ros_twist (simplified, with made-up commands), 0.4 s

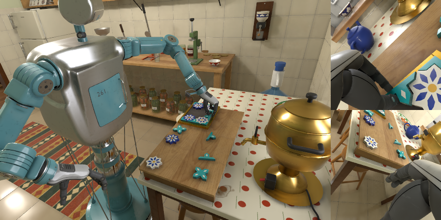R 307 -369 196, 0 0 -100, 57 82 0, 96, tips 15 -12 123, 21 106 124, 4 106 125. L 504 365 102, 4 2 -100, -100 2 -4, 0, tips 15 -36 124, 16 -56 125, 7 -45 63. Base. Camera 750 -607 694, -42 77 -48, 89 45 -8

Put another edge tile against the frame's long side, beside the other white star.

right_twist: {linear: {x: 0.000, y: 0.000, z: 0.000}, angular: {x: 0.00, y: 0.00, z: 0.00}}
right_gripper: {position: 0.096}
right_thumb: {thumb_x: 0.000, thumb_y: 0.000, thumb_z: 0.000}
right_index: {index_x: 0.000, index_y: 0.000, index_z: 0.000}
right_middle: {middle_x: 0.000, middle_y: 0.000, middle_z: 0.000}
left_twist: {linear: {x: 0.002, y: -0.005, z: -0.003}, angular: {x: 0.00, y: 0.00, z: 0.00}}
left_gripper: {position: 0.000}
left_thumb: {thumb_x: 0.000, thumb_y: 0.000, thumb_z: 0.000}
left_index: {index_x: 0.000, index_y: 0.000, index_z: 0.000}
left_middle: {middle_x: 0.000, middle_y: 0.000, middle_z: 0.000}
cmd_vel: {linear: {x: 0.000, y: 0.000}, angular: {z: 0.000}}
